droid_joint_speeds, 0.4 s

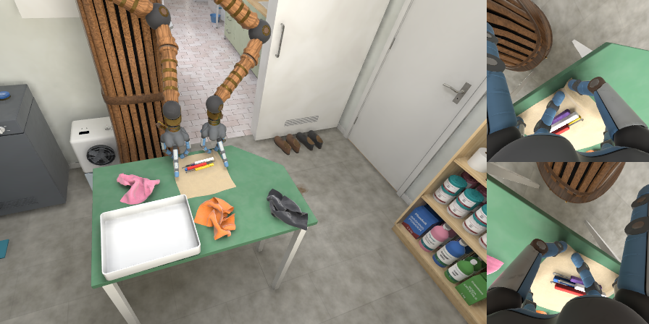R joints -101 63 134 87 -56 -51 -89, 341 130 858, 0 0 -100, 18 98 0, 19, tips 0 -15 179, 143 0 161, 0 23 179, -146 0 158. L joints 85 57 -147 107 32 -59 -22, 337 324 858, 0 0 -100, -17 98 0, 18, tips 0 14 178, 146 0 158, 0 -23 179, -146 0 157. Torso joints 675. Base. Camera 1378 15 1860, -64 30 -70, 34 94 9

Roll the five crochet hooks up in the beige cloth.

[0.00, 0.00, 0.00, 0.00, 0.00, 0.00, 0.00, 0.94, 0.000, 0.013, 0.000, 0.000, 0.000, 0.000, 0.000, 0.000, 0.000, 0.000, 0.000, 0.000, 0.00, 0.00, 0.00, 0.00, 0.00, 0.00, 0.00, 0.94, 0.000, -0.014, 0.002, 0.000, 0.000, 0.000, 0.000, 0.000, 0.000, 0.000, 0.000, 0.000, 0.000, 0.000, 0.000, 0.000]
